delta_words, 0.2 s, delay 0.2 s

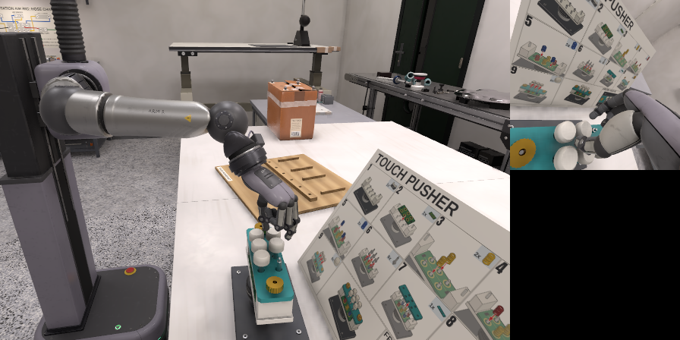R 43 318 481, 0 100 1, 81 0 -59, 19, tips 12 17 105, 13 62 106, 5 37 62, -8 34 55. Base. Camera 1220, 1 39 92, 100 -2 0

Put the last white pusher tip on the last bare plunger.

R left 4 down 11 away 92 cw 1 close 1t499500500i500500500m500500500r500500500 B500500500
